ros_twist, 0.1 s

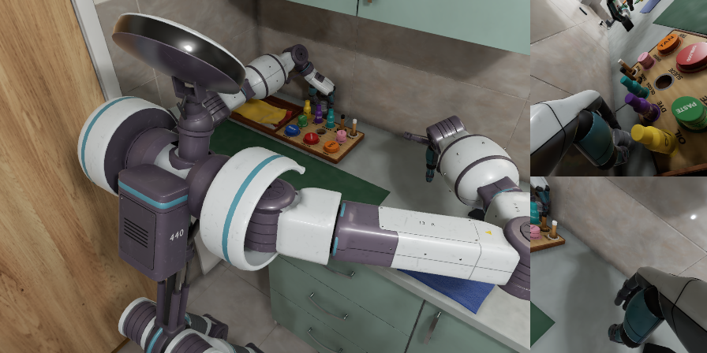R 716 -371 112, 0 0 -100, 100 7 0, 40, tips 21 28 153, 30 88 154, 6 88 155. L 972 169 49, 28 5 -96, -16 99 0, 17, tips 21 -31 153, 23 -82 155, 9 -55 80. Base. Camera -392 -560 1004, 59 46 -66, 58 -81 -5

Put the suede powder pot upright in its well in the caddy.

right_twist: {linear: {x: 0.000, y: 0.000, z: 0.000}, angular: {x: 0.00, y: 0.00, z: 0.00}}
right_gripper: {position: 0.040}
right_thumb: {thumb_x: 0.000, thumb_y: 0.000, thumb_z: 0.000}
right_index: {index_x: 0.000, index_y: 0.000, index_z: 0.000}
right_middle: {middle_x: 0.000, middle_y: 0.000, middle_z: 0.000}
left_twist: {linear: {x: -0.003, y: -0.001, z: 0.020}, angular: {x: 0.00, y: 0.00, z: 0.00}}
left_gripper: {position: 0.002}
left_thumb: {thumb_x: 0.000, thumb_y: 0.000, thumb_z: 0.000}
left_index: {index_x: 0.000, index_y: 0.000, index_z: 0.000}
left_middle: {middle_x: 0.000, middle_y: 0.000, middle_z: 0.000}
cmd_vel: {linear: {x: 0.000, y: 0.000}, angular: {z: 0.00}}
